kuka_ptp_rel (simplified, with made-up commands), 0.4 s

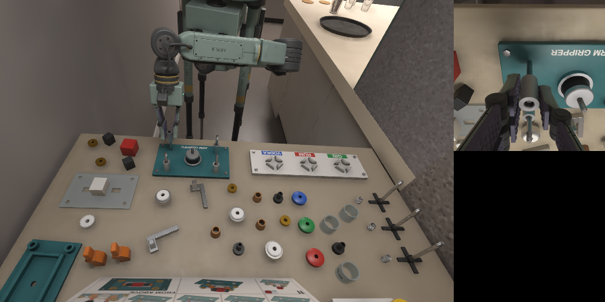R joints -63 110 69 122 77 92 -76, 654 -9 89, 27 6 -96, -23 97 0, 19. Torso joints 578. Base. Camera 1129 225 571, -68 -8 -73, -21 97 9

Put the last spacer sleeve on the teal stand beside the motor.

PTP_REL {A1 -0.06, A2 -2.03, A3 4.42, A4 2.88, A5 4.06, A6 -2.94, A7 -1.69}
GRIP(13.5)
